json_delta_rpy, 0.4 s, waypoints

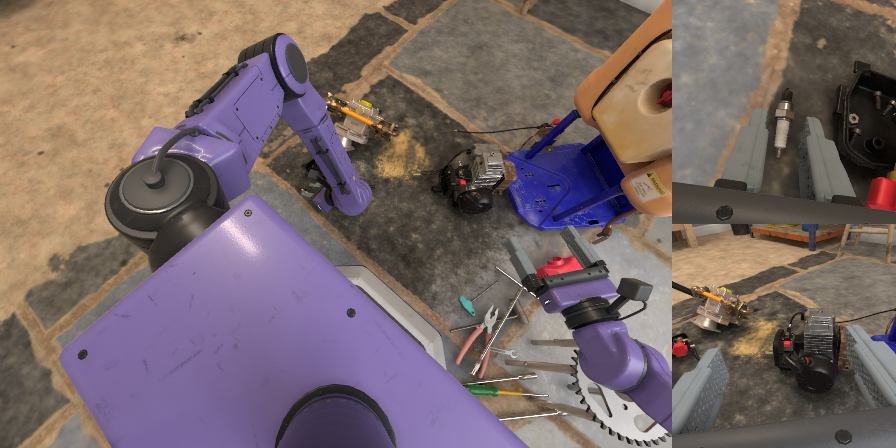R 478 -114 305, 60 77 -20, 80 -59 11, 94. L 346 388 33, -9 73 -68, 99 12 0, 28. Camera 92 40 806, 28 26 -92, 69 -73 0

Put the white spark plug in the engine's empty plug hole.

{"right": {"position": {"x": 0.0, "y": 0.0, "z": 0.1}}, "left": {"position": {"x": -0.6, "y": 8.8, "z": -13.8}, "rotation": {"roll": -0.1, "pitch": -0.1, "yaw": -0.1}}}
